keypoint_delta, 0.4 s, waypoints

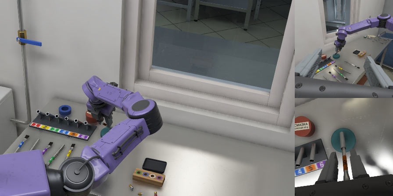R -94 1145 1544, 16 93 32, 90 -1 -44, 29. L -527 901 1278, 90 7 42, 41 18 -90, 94. Camera 1243, 3 55 83, 100 -6 0

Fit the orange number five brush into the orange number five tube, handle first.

R502506501503500500495501504 L500500499
